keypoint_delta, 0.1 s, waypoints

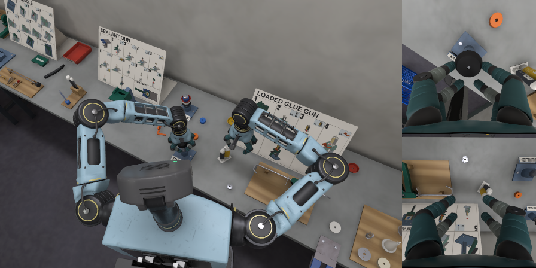R 107 954 518, 0 100 0, -88 0 48, 46, tips 19 -31 131, 19 32 131, -19 31 131, -19 -31 131. L -128 1065 577, 0 100 0, 98 0 20, 41, tips 19 28 130, 19 -29 131, -19 -17 129, -19 17 128. Base. Camera 1180, -4 86 51, 100 5 0

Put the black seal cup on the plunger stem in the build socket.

R499500500t500500500r500500500 L501508500485499497513499503t500492498i500513497m500499500r500501500 B501501500
